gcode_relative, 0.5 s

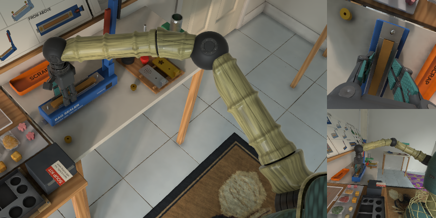R 943 -232 80, 0 0 -100, 97 -24 0, 45. Base. Camera 307 359 1172, 22 -55 -81, -86 -50 10

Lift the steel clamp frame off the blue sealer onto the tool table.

G91 G1 X-0.9 Y0.3 Z24.3 A0.0 B0.0 C0.0 S35.6
